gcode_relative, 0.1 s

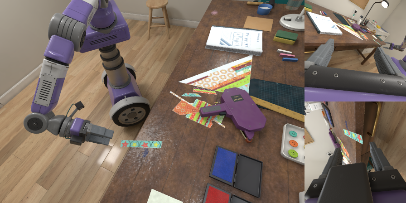R -92 -740 44, 79 -39 -47, -43 21 -88, 66. L 457 88 218, 6 -100 -7, -94 -8 34, 94. Camera 28 -1038 564, 13 59 -80, 94 -34 -10

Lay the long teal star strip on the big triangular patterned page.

T1 G91 G1 X0.1 Y0.0 Z0.0
